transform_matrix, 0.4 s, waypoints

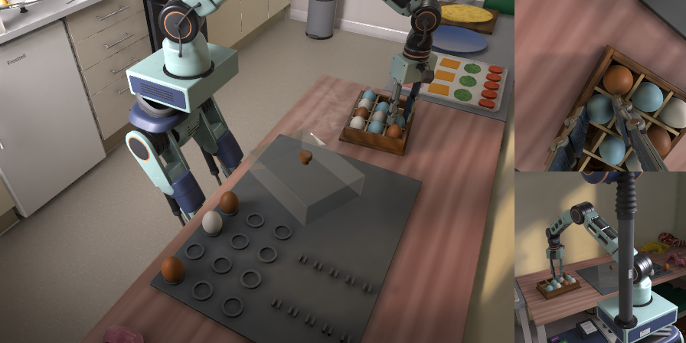R 619 168 67, 1 1 -100, -63 -77 -1, 38. Base. Camera 729 -857 720, -36 65 -67, 88 48 0
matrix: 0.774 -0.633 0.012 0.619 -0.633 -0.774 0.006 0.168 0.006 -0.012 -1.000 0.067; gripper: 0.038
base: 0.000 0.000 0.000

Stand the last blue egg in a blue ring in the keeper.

matrix: 0.776 -0.631 0.015 0.619 -0.631 -0.776 -0.002 0.168 0.013 -0.008 -1.000 0.068; gripper: 0.053
